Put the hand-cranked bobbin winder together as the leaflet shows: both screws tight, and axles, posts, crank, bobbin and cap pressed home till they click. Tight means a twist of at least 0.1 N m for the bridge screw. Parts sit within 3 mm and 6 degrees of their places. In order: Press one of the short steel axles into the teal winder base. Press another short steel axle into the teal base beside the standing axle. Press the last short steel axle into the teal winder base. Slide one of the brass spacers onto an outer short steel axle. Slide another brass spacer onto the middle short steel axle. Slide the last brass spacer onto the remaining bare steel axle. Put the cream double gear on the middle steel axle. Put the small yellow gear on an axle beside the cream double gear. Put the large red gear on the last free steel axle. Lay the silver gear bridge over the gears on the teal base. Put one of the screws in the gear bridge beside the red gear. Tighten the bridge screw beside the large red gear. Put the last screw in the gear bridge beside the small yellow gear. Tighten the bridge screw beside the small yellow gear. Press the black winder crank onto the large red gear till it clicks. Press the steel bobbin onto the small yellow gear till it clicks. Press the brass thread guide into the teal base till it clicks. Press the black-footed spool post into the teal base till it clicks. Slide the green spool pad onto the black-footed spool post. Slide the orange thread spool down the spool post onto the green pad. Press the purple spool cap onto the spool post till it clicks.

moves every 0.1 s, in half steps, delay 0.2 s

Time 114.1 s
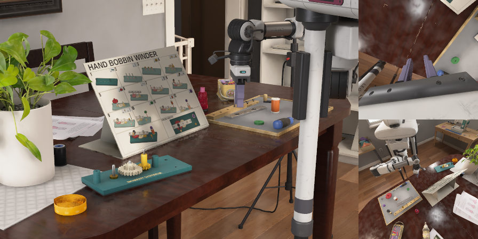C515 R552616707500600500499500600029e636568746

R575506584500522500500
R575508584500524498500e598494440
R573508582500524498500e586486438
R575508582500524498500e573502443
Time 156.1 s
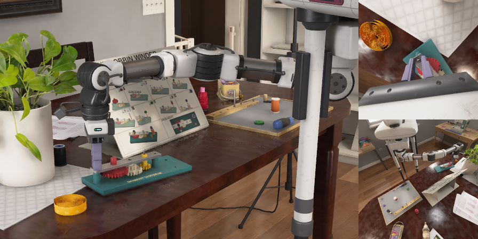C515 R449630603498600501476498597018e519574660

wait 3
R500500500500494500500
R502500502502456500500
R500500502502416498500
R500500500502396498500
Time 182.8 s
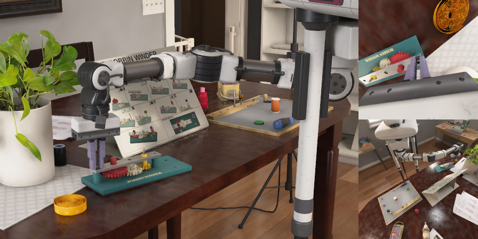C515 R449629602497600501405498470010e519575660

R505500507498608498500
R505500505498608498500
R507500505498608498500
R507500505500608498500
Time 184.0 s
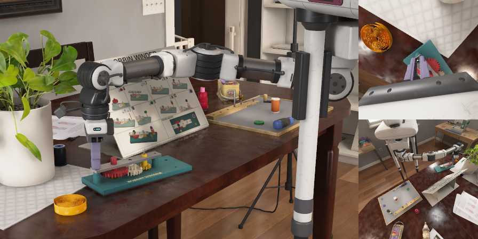C515 R449629603497600500478499598010e519574661

hold
hold
R500500500500500500500
hold
hold
hold
R500500500500500500510
R500500500500500500508
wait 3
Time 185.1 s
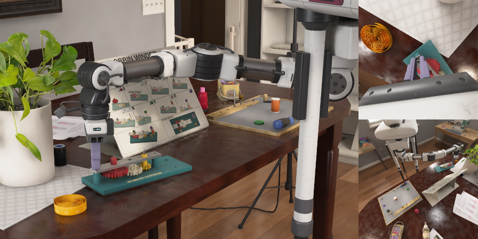C515 R449629603497600500479499598015e519574661

hold
hold
R498500500500498498500
R498500500503482496500
R498500500502442498500
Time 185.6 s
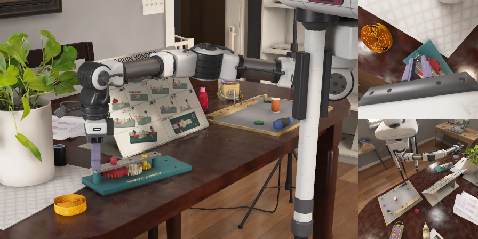C515 R448629603497600500478499598018e519574660

R500500500502408498500
R500500500502394498500
R500500498502392500500
R500500500502392500500
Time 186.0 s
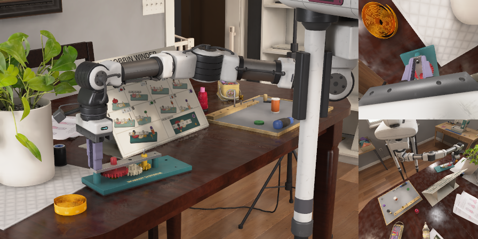C515 R448629603499600501428498569018e519575658

R500500502502392498500
R500500500502392498500
R500500498502392500500
R500500500502392500500
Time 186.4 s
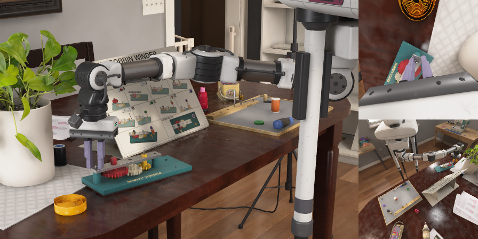C515 R448629603499600501400499496018e519575659

R500500500502392498500
R500500500504392499500
R500500500502392500500
R500500500502392498500
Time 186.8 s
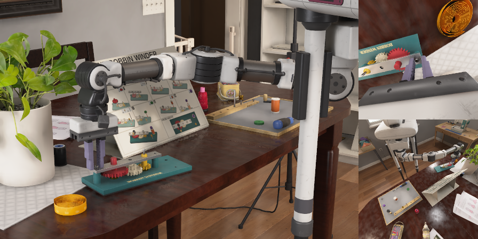C515 R448629603498600501434500425018e519576659

R500500500502392498500
R500500498502392498500
R500500500502410500500
R500500500502452500500
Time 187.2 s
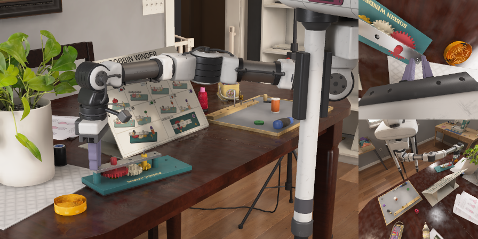C515 R448629603498600501509501400018e519576659

R500500500500486500500
R500500500500498500500
R500500500500500500482
hold
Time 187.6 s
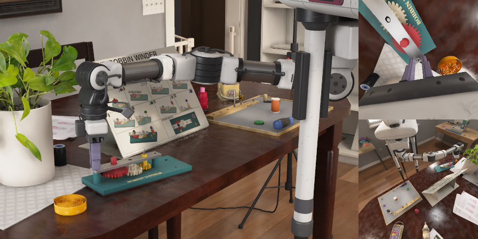C515 R448629603498600501530502405018e519576659

hold
hold
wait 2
R500500500500516500500
R500500500500558500500
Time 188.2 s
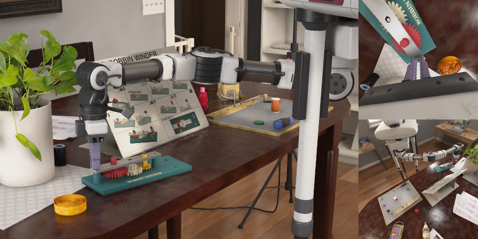C515 R448629603498600501530502405010e519576659

R500500500498592502500
R500500500498606502500
R500500498496608501500
R500500498496608501500
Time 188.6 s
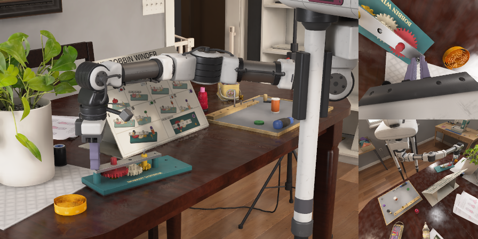C515 R448629603498600502482501402010e519576659

R498500498496606501500
R499500496498606502500
R497500495498608502500
R497500495497608504500
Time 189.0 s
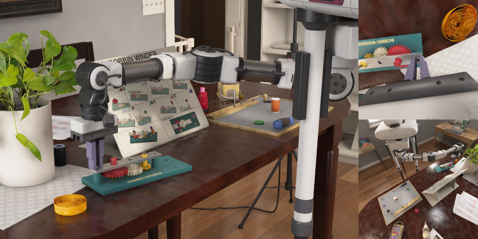C515 R449629604499600502417500444010e519576659

R495498495495608503500
R495498495495608503500
R493498495497608504500
R493498496497608505500
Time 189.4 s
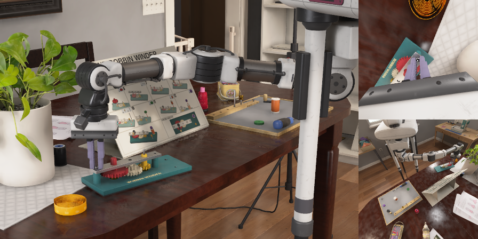C515 R449630603500600502402499521010e519575659

R491498496497608505500
R491498496497608505500
R490498498497592505500
R490498498497550504500
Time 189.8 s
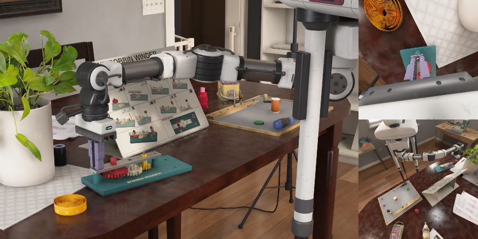C515 R449630603500600502447498585010e519575658

R492500498499516504500
R492500498
hold
R500502500500500500500
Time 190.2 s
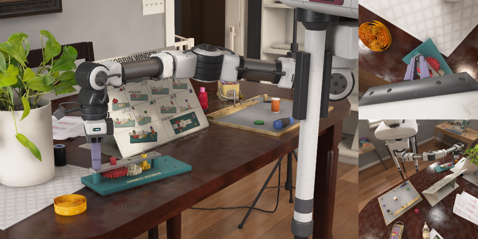C515 R449630603499600502478498598010e519574659

hold
hold
hold
R500500500500500500500
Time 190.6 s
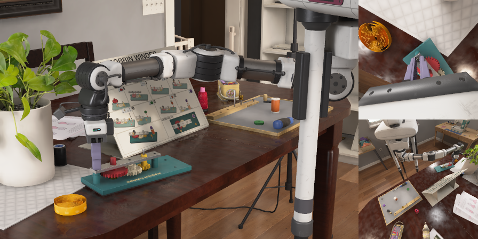C515 R449629603499600502479498598010e519574659

hold
hold
hold
R500500500500500500510
R500500500500500500508
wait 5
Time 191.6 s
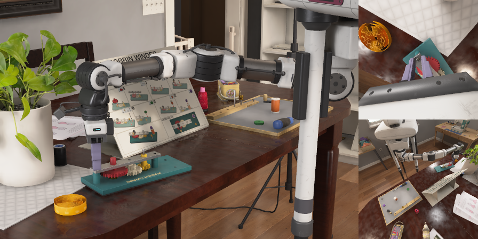C515 R449629603499600502479498598018e519574659

R502500500
R502500500498494502500
R500500500500458502500
R500500500502418500500
R500500500502396498500
R500500500502392498500
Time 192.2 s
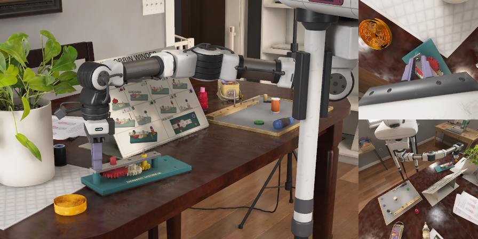C515 R449629603498600501458498591018e519574660

R500500500502392498500
R500500500502392498500
R500500500502392498500
R500500500502392498500
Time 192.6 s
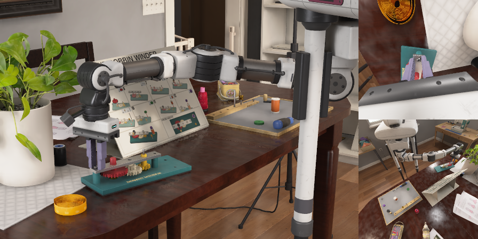C515 R449629603498600501406498533018e519575660

R500500500502392500500
R500500500502394500500
R500500502502394498500
R500500502502392498500
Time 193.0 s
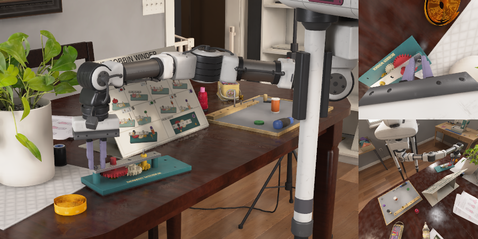C515 R449629603498600501411499455018e519576661

R500500500502392498500
R500500500502392498500
R500500500502392498500
R500500500502398500500
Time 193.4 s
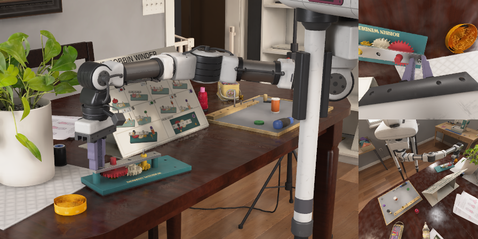C515 R449629603498600501470501404018e519576660

R500500500502434500500
R500500500502474500500
hold
R500500500500500500482
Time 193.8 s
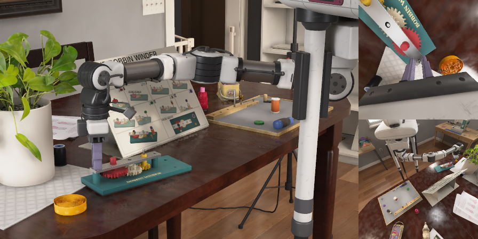C515 R449629603498600501529502404018e519576661

hold
hold
hold
hold
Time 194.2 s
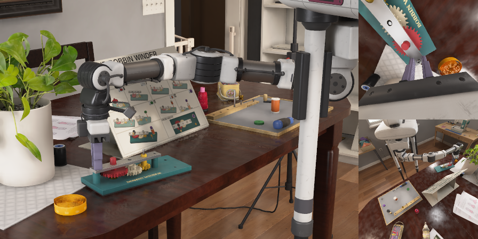C515 R449629603498600501530502405010e519576661

hold
R500500500500504500500
R500500500498540500500
R500500500498582500500
R500500500498604502500
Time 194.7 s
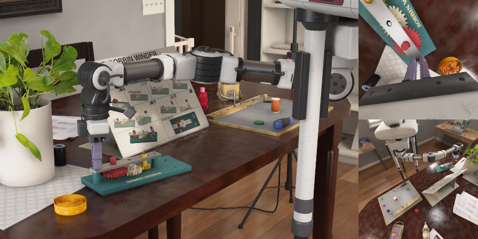C515 R449629603498600501518502402010e519576661

R500500500498608502500
R500500502498608502500
R500500502498608500500
R502500502498608500500
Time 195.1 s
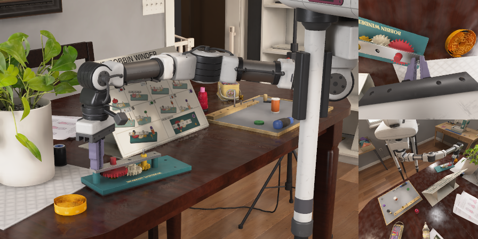C515 R449629603498600501443500418010e519576660

R501500504498608502500
R503500505498608502500
R503500505498608500500
R503500505498608498500
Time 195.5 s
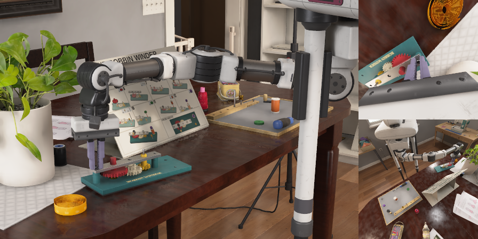C515 R449629602497600501401497484010e519575660

R505500505498608498500
R505500505500608498500
R507500504500608498500
R507500504498608498500
